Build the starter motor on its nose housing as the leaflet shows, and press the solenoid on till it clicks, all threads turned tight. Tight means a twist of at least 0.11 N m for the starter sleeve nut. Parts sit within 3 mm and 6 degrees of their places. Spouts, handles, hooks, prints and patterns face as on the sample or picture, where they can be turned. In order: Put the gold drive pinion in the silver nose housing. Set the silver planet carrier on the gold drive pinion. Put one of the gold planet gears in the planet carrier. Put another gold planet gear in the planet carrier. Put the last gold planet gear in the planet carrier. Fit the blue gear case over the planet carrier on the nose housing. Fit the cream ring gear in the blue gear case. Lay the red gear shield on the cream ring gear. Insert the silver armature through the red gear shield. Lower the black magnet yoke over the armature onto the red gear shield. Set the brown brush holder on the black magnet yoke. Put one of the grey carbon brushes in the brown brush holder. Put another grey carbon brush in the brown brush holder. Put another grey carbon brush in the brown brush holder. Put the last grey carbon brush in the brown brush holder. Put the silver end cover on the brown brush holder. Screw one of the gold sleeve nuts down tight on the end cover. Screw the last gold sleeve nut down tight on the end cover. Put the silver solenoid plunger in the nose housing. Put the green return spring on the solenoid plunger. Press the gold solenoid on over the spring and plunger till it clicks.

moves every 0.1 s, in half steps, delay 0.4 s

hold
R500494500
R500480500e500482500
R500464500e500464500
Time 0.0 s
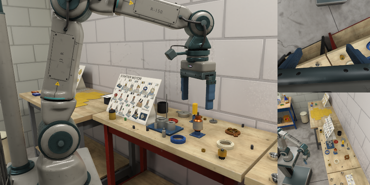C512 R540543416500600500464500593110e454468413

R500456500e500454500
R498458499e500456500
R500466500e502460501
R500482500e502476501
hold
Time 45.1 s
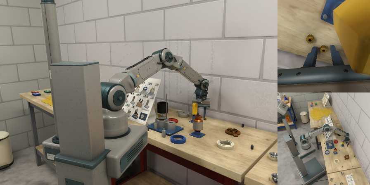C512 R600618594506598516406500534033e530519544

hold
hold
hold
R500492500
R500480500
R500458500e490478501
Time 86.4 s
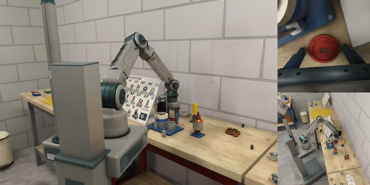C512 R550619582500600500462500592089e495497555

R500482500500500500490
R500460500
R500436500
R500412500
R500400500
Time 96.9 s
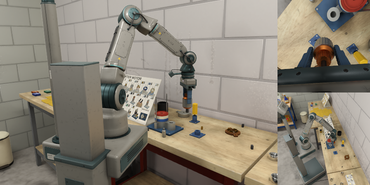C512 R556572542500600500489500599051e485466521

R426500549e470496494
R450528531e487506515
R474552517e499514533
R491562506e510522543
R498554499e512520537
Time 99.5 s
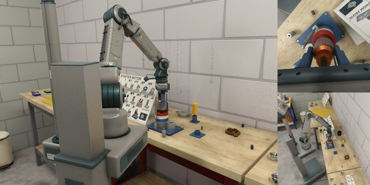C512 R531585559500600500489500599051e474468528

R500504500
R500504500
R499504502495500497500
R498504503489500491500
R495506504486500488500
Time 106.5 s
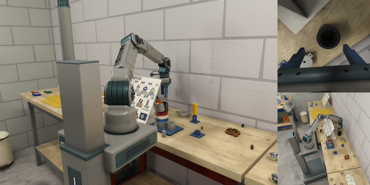C512 R543592631500600500489500599095e490500569

hold
hold
R500508500
R500516500
R500532500
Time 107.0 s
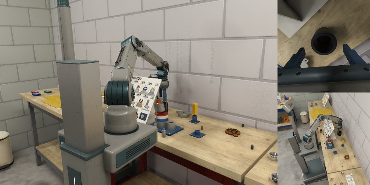C512 R542595632500600500489500599095e490502570

R500544500
R500552500e497526514
R500550500
R500544500
R501534498
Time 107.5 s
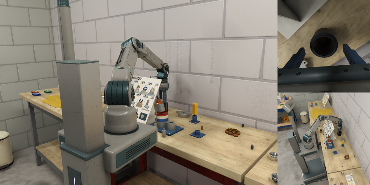C512 R541601632500600500489500599095e491505572

R500522500
R500514500
R500506500
hold
hold
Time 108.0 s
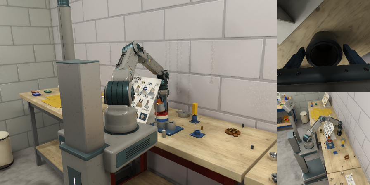C512 R542612632500600500489500599095e491510575

hold
R500500500500500500460
R500500500500500500460
R501500498500500500460
R501500498500500500490
R501498498500500500490
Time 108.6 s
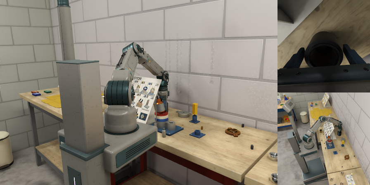C512 R542612632500600500489500599077e491511575

R500486500500500500490
R501470498
R503438497
R507412492
R517390481
R526390467
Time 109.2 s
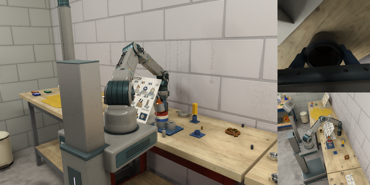C512 R542611632500600500489500599078e491509574

R534396450
R535406440e500442456
R535414429
R531420422
R523426415
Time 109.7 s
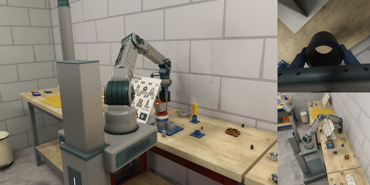C512 R546586625500600500489500599078e491495565

R516430408
R504436406
R495440403
R481446401
R468452401
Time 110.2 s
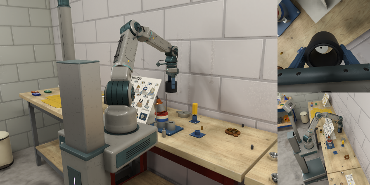C512 R554567604500600500489500599078e490479551

R454460404
R442468409
R429480417
R423492423
R427514441
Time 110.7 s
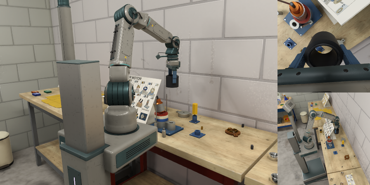C512 R546554576500600500489500599078e484463527

R442534459
R467550480
R487552494
R499542497
R500524500
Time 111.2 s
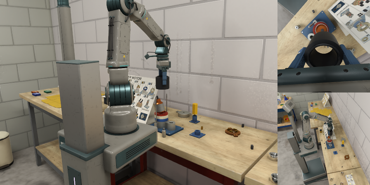C512 R529558560500600500489500599078e482456501

R501508498
hold
hold
R500494500
hold
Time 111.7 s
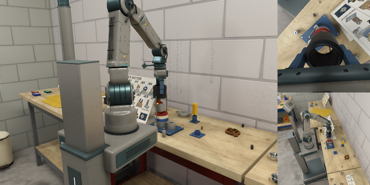C512 R529567560500600500489500599078e481457507

hold
R498494499
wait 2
R497494501
hold
R500494500
R501498498
R500504500
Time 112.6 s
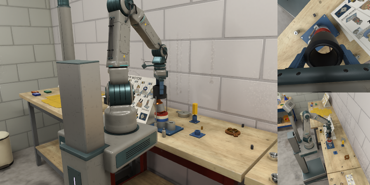C512 R528567560500600500489500599078e481457507

R498506499
R498506499
R498506499
R500506500
R500506500e493502515
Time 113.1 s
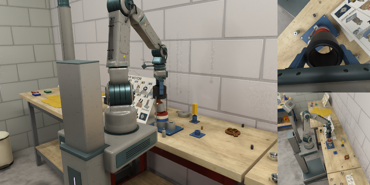C512 R528568560500600500489500599078e481457508

R503504497e494502513
R508502496e500502506
R510500495
R511500493
R508500494
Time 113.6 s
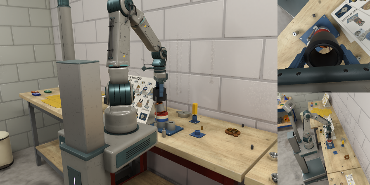C512 R528571560499600500489500599078e480458512

R510502495
R510500495
R510500495
R508500494
R506502496
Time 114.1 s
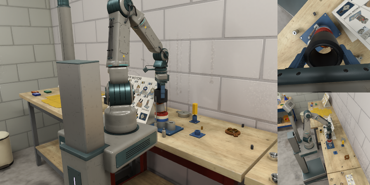C512 R530573559499600500489500599078e481458513

R503504499
R497506501
R493504502
R493504502
R494504500
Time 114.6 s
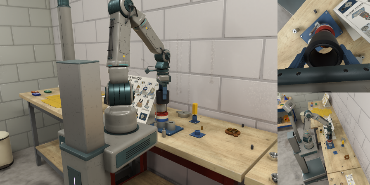C512 R532575558500600500489500599078e481459515

R496506501
R497506501
R499508502
R500508500
R499508497
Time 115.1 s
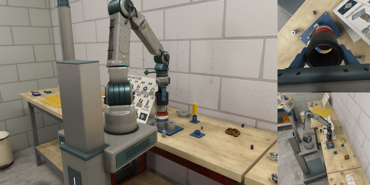C512 R531577559499600500489500599078e481459517

R501508498
R501506498
R501506498
R501506498
R500506500
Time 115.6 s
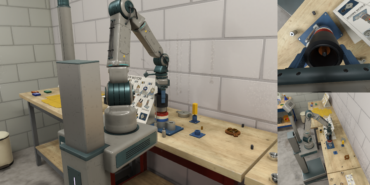C512 R530580559500600500489500599078e481460520

R498508499
R498508499
R498506499
R501506498
R501508498
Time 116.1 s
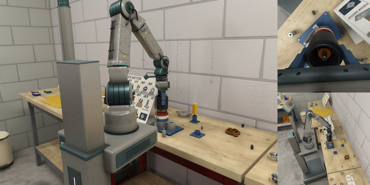C512 R531583559500600500489500599078e482461523

R501508498
R498506499
R498506499
R500506500
R501506498
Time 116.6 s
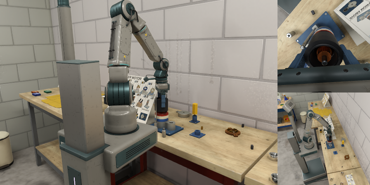C512 R531586559500600500489500599078e483462525

R501506498
R498506499
R498506499
hold
hold
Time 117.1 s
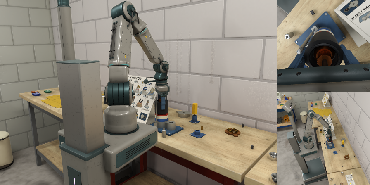C512 R531590559500600500489500599078e484463528

R500496500
hold
hold
hold
hold
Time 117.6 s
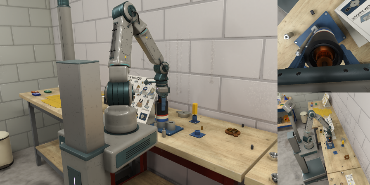C512 R531590559500600500489500599078e484464528

hold
hold
hold
hold
R500500500500500500510
R500500500500500500507
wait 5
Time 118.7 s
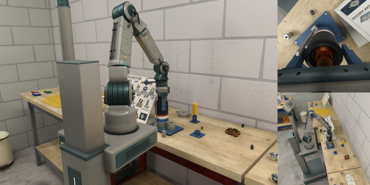C512 R531590559500600500489500599085e484464528

hold
R501500498
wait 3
R500490500500500500510
R500478500
R498452499
R500426500
R500408500
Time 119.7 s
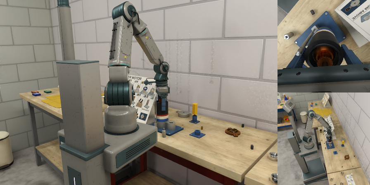C512 R531589559500600500489500599095e484463528

R501404498
R504418499
R511436498500498500500
R535466491500494500500
R559492482500490500500
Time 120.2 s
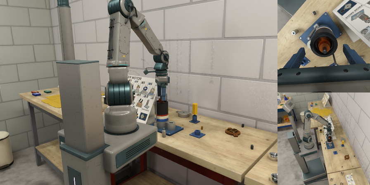C512 R531570559500600500489500599095e481457510

R582516477498488499500
R593532475498486499500
R598542472500486500500
R596546472500486500500
R594550471500484500500
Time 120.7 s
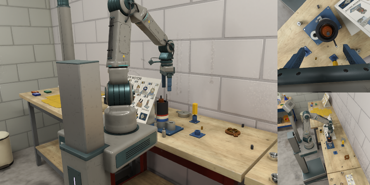C512 R542563555500600500482500598095e483457510

R592552472500484500500e569542559
R592552472501486498500e574544550
R591552474501486498500
R591552474501486498500
R591554474500486500500
